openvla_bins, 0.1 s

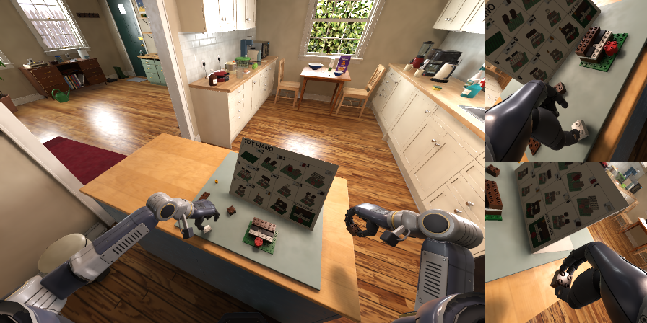R 387 230 558, 0 75 66, -31 -63 71, 25, tips 14 26 124, 23 66 126, 6 66 125, -10 43 56, -22 42 51. L -135 249 652, 1 75 66, -80 40 -45, 28, tips 15 -17 125, 15 -76 126, 6 -43 75, -10 -40 66, -21 -39 59. Base. Camera 1555, 0 -75 -66

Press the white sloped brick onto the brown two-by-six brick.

128 128 128 128 128 128 27 128 128 128 128 128 128 128 128 128 128 128 128 128 128 128 126 128 128 128 128 128 76 128 128 128 128 128 128 128 128 128 128 128 128 128 128 128 128 128 128
